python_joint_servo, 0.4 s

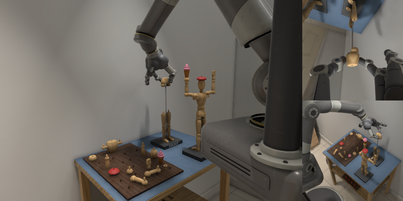R joints -35 24 -23 99 -56 55 -10, 697 5 362, 42 -53 -73, 80 60 3, 31, tips 0 -30 176, 30 99 175, 0 25 177, -30 105 172. Torso joints 791. Camera -278 472 454, 91 -36 -19, -37 -93 -3
arm.servo_j([-0.605, 0.426, -0.403, 1.725, -0.982, 0.968, -0.174])
arm.gripper.move(0.031)
arm.move_thumb(0.000, -0.030, 0.176)
arm.move_index(0.030, 0.099, 0.175)
arm.move_middle(0.000, 0.025, 0.177)
arm.move_ring(-0.030, 0.105, 0.172)
torso.move(0.791)

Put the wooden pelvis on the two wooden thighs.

arm.servo_j([-0.604, 0.445, -0.403, 1.737, -0.985, 0.941, -0.141])
arm.gripper.move(0.016)
arm.move_thumb(0.000, -0.018, 0.172)
arm.move_middle(0.000, 0.009, 0.172)
arm.move_ring(-0.030, 0.108, 0.170)
